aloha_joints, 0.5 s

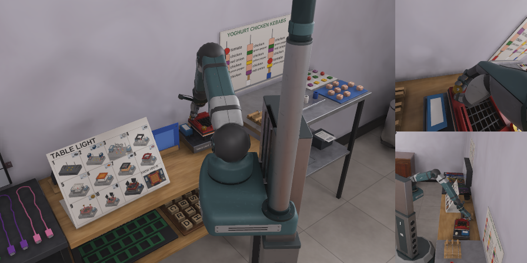R joints 81 57 85 -1 26, 193 -668 118, 28 -4 -96, -21 -98 -2, 13, tips 10 33 123, 24 62 125, 5 60 123. Torso joints 733. Base. Camera 134 894 1033, 2 -84 -54, -100 0 -3
[1.414, 0.990, 1.485, -0.011, 0.461, 0.14, 0.010, 0.033, 0.123, 0.024, 0.062, 0.125, 0.005, 0.060, 0.123, 0.733, 0.000, 0.000, 0.000]

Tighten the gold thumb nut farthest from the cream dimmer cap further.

[1.412, 0.990, 1.483, -0.011, 0.463, 0.01, 0.013, 0.033, 0.123, 0.023, 0.063, 0.125, 0.005, 0.060, 0.123, 0.733, 0.000, 0.000, 0.000]
